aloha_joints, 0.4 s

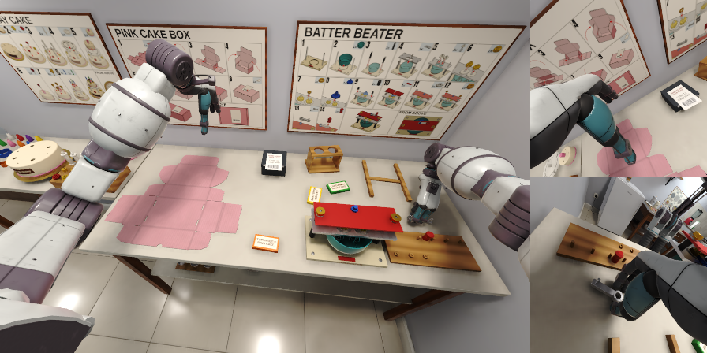R joints 71 38 -85 31 98 -103 -167, 647 -551 21, 1 0 -100, -92 38 0, 32, tips 22 32 153, 33 84 155, 9 84 154. L joints 53 39 -26 103 39 -92 28, 742 287 348, 0 0 -100, -100 0 0, 119, tips 21 13 152, 30 -130 154, 6 -130 154. Torso joints 568. Base. Camera 106 10 748, 68 8 -73, 12 -99 0
[0.923, 0.675, -0.459, 1.792, 0.674, -1.612, 0.495, 1.00, 0.021, 0.013, 0.152, 0.030, -0.130, 0.154, 0.006, -0.130, 0.154, 1.244, 0.671, -1.475, 0.537, 1.706, -1.804, -2.912, 0.27, 0.022, 0.032, 0.153, 0.033, 0.084, 0.155, 0.009, 0.084, 0.154, 0.568, 0.000, 0.000, 0.000]

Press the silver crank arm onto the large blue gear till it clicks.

[0.925, 0.675, -0.460, 1.792, 0.674, -1.613, 0.495, 1.00, 0.021, 0.013, 0.152, 0.030, -0.130, 0.154, 0.006, -0.130, 0.154, 1.245, 0.668, -1.475, 0.530, 1.704, -1.801, -2.919, 0.15, 0.022, 0.038, 0.153, 0.034, 0.075, 0.155, 0.009, 0.076, 0.154, 0.568, 0.000, 0.000, 0.000]
